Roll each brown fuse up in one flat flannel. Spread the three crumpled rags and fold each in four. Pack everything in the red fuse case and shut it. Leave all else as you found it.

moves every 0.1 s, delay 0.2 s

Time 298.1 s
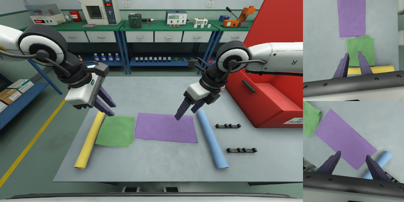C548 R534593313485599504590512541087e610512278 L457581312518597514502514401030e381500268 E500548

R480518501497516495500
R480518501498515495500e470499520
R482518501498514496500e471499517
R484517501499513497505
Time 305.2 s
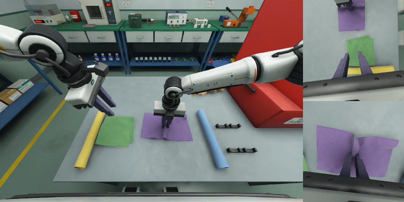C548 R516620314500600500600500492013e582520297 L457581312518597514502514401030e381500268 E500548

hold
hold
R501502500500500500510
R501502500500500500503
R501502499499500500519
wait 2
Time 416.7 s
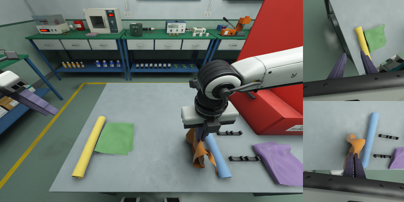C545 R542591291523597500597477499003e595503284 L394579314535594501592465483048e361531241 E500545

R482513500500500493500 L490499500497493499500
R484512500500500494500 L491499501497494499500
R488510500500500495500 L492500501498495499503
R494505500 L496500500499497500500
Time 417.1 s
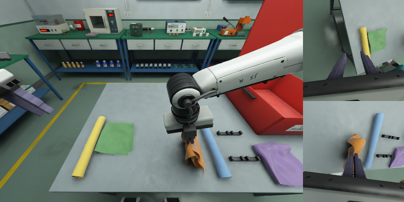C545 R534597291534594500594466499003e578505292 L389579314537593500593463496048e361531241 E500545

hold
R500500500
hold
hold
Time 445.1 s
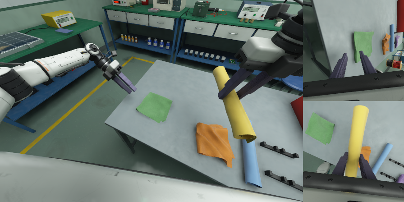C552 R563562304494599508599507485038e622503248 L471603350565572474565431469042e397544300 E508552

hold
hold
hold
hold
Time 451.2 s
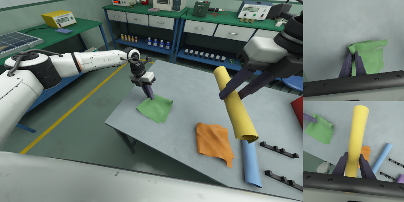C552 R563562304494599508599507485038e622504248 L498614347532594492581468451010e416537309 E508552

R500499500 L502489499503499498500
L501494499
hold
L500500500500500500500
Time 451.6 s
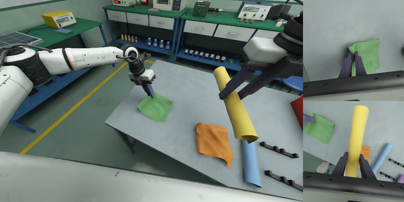C552 R563562304494599508599507485038e622503248 L499609347535594498581469450010e413535308 E508552

L500500500
L500499499
L501493498502499500500
L503487497504498500500
L504482495504498501500
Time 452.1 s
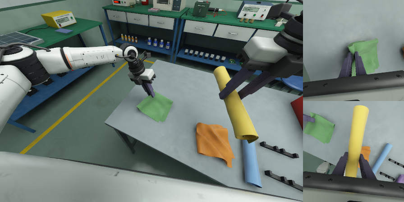C552 R563562304494599508599507485038e622503248 L499607347535594499581469451010e412534308 E508552

L504480493504498501500
L505477493505498501500
L505476493505498500500
L505475493505498500500
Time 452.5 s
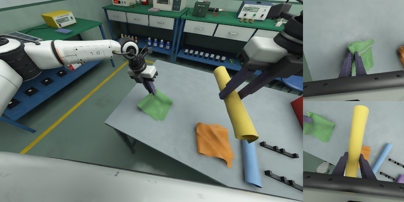C552 R563562304494599508599507485038e622503248 L501599344534594507583474451010e411528307 E508552

L505474492506498501500
L506473492506498501500
L507473492506498501500
L506475492506498501500
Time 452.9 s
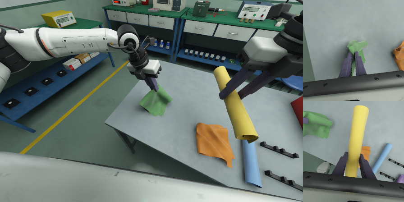C552 R563562304494599508599507485038e622503248 L503587341533593517585479452010e410522306 E508552

L505475492505498500500
L505476492505498500500
L505477493505499500500
L505479494505499500500e504483497
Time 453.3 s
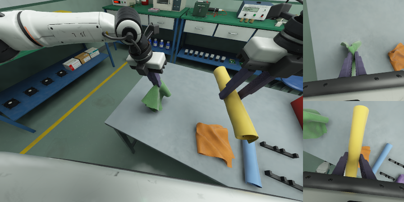C552 R563562304494600508599507485038e622503248 L506576337532591526587483453010e411515305 E508552

L504482495504499501500
L503485495503499501500
L503487496503499500500
L502493498
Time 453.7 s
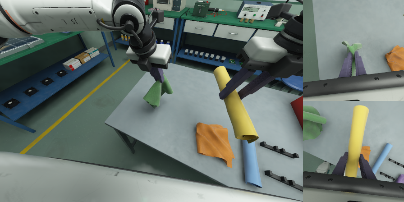C552 R563562304494599508599507485038e622503248 L508568335530590532588487454010e413509304 E508552

hold
hold
hold
hold
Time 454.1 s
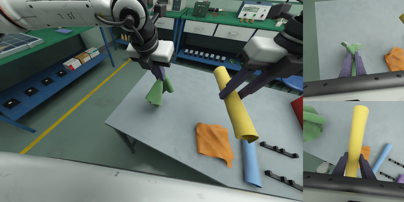C552 R563562304494599508599507485038e622503248 L508566334530589534588488454010e413508304 E508552

hold
hold
hold
hold
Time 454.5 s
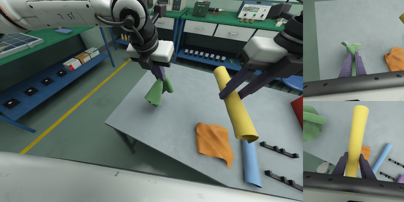C552 R563562304494599508599507485038e622503248 L508566334530589534588488454010e413508304 E508552

hold
hold
hold
hold
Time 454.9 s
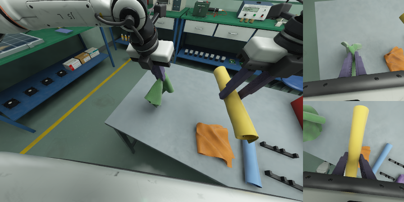C552 R563562304494599508599507485038e622503248 L508566334530589534588488454010e413508304 E508552

L489493499500499500500
L478486499500498500500
L472482499500497500500
L469481499500496501500
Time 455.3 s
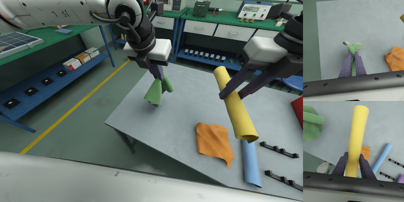C552 R563562304494599508599507485038e622503248 L503563334530589535588488455010e409507302 E508552

L466479498499496501500
L464477499499496501500
L462476499500495501500
L461475499500495501500
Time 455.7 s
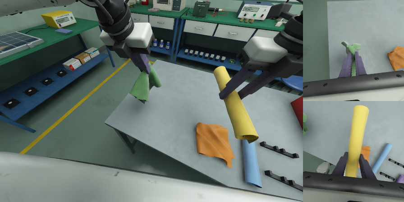C552 R563562304494599508599507485038e622503248 L489554334527589536591488460010e397505296 E508552

L460474498500495501500e476495479
L459474498500495501500e478495478
L458475499500495501500
L459475499500495501500
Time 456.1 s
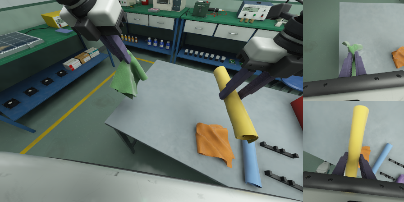C552 R563562304494599508599507485038e622504248 L471543333524589538594489467010e386504287 E508552

L460475499500495501500
L462476499500495501500
L464477499500496501500
L466479499500496501500
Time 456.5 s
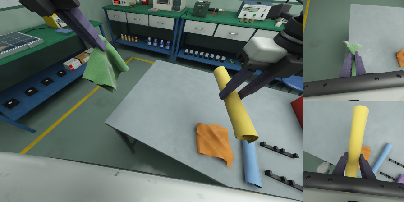C552 R563562304494599508599507485038e622503248 L453532333520589540596490474010e378505278 E508552

L469481499500496501500
L473483499500496501500
L477485500500497501500
L482488500500498501500
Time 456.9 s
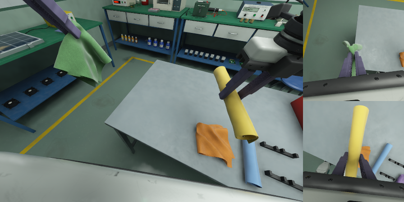C552 R563562304494599508599507485038e622503248 L440523333517589541597490480010e375506274 E508552

L490494500
L496498500
hold
hold
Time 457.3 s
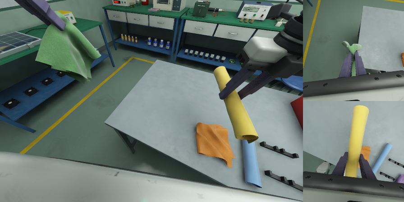C552 R563562304494599508599507485038e622503248 L434520333516590541598491481010e374506273 E508552

hold
hold
hold
E494497
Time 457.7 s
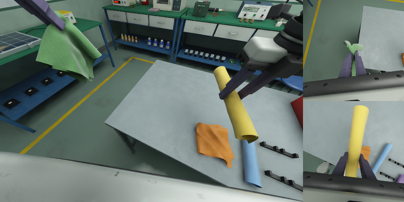C552 R563562304494599508599507485038e622503248 L434520333516590541598491482010e374506273 E508552

E479490
E466483
E468484
hold
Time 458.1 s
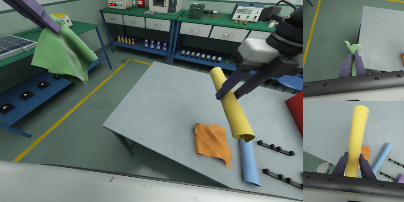C550 R558563307494599508599507491038e620504256 L428520327513590542599491488010e372507263 E504550

hold
hold
hold
hold
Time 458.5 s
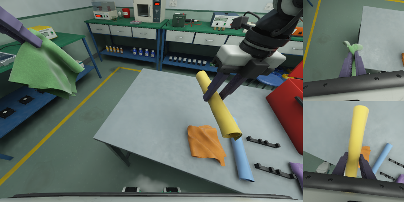C548 R552564311493599507600507498038e618505264 L421521322510590543599491495010e370507254 E500548

hold
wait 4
B500500499
B500500497
B500500495
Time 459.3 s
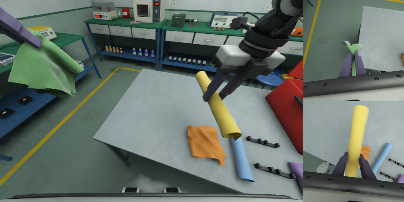C548 R552564311493599507600507498038e618505264 L421521322510590543599491495010e370507254 E500548

B500500492
B500500490
B500500488
B500500486
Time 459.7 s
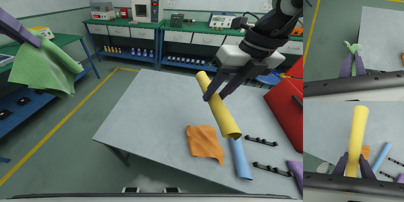C548 R552564311493599507600507498038e618505263 L421521322510590543599491495010e370507255 E500548

B500500485
B500500484
B500500484
B500500484
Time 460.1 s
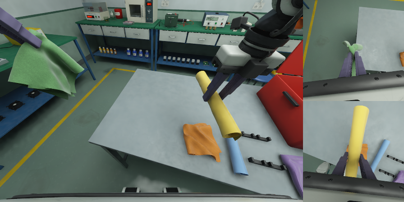C548 R552564311493599507600507498038e618505263 L421521322510590543600491495010e370507255 E500548

B500500484
B500500485
B500500486
B500500488
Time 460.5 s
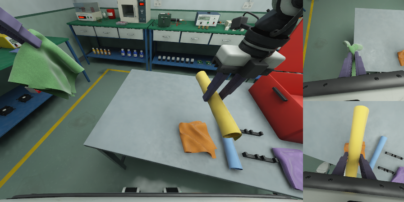C548 R552564311493599507600507498038e618505263 L421521322510590543600491495010e370507255 E500548

B500500490
B500500493
B500500495
hold
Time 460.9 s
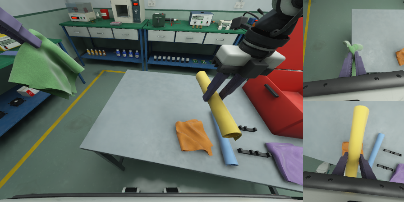C548 R552564311493599507600507498038e618505263 L421521322510590543600491495010e370507254 E500548

B500500498
B500500497
B500500495
B500500492
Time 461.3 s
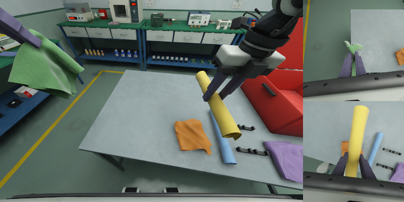C548 R552564311493599507600507498038e618505264 L421521322510590543599491495010e370507254 E500548

B500500489
B500500488
B500500486
B500500485
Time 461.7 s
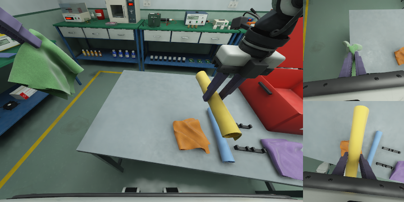C548 R552564311493599507600507498038e618505263 L421521322510590543599491495010e370507255 E500548

B500500484
B500500484
B500500484
B500500484
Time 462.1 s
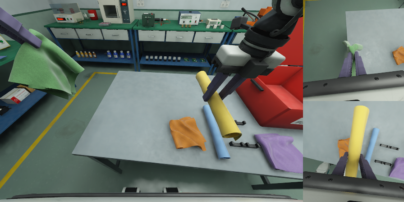C548 R552564311493599507600507498038e619505263 L421521322510590543600491495010e370507255 E500548

B500500485
B500500486
B500500488
B500500491
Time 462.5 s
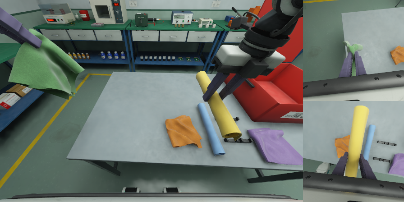C548 R552564311493599507600507498038e618505263 L421521322510590543600491495010e370507255 E500548

B500500493
B500500495
hold
B500500499
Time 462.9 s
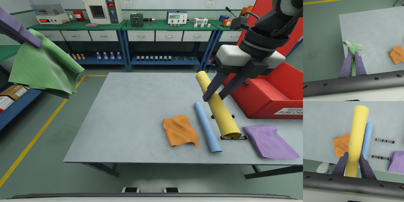C548 R552564311493599507600507498038e618505264 L421521322510590543600491495010e370507254 E500548

B500500497
B500500494
B500500491
B500500489
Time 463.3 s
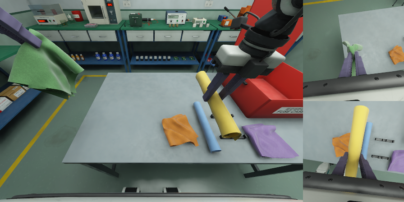C548 R552564311493599507600507498038e618505263 L421521322510590543599491495010e370507254 E500548

B500500488
B500500486
B500500485
B500500484
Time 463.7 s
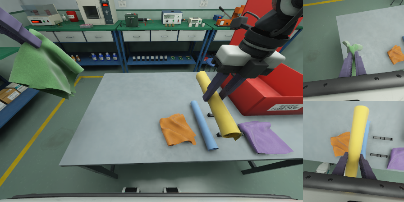C548 R552564311493599507600507499038e618505263 L421521322510590543599491495010e370507255 E500548

B500500484
B500500483
B500500484
B500500485
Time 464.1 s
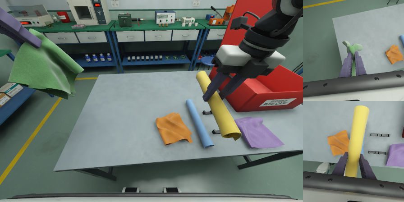C548 R552564311493599507600507499038e619505263 L421521322510590543600491495010e370507255 E500548

B500500487
B500500489
B500500491
B500500493
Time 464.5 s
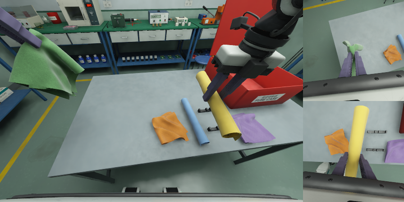C548 R552564311493599507600507499038e618505263 L421521322510590543600491495010e370507255 E500548

B500500495
hold
B500500499
B500500497
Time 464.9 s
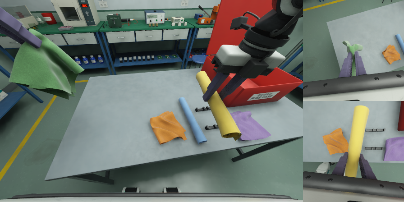C548 R552564311493599507600507498038e618505264 L421521322510590543600491495010e370507254 E500548

B500500494
B500500491
B500500489
B500500487
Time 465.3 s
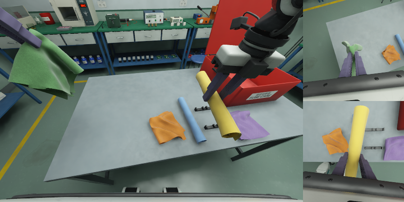C548 R552564311493599507600507498038e618505263 L421521322510590543599491495010e370507255 E500548

B500500486
B500500485
B500500484
B500500483
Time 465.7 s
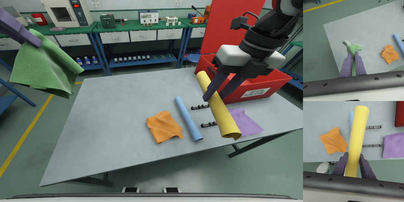C548 R552564311493599507600507499038e618505263 L421521322510590543599491495010e370507255 E500548

B500500483
B500500484
B500500486
B500500487
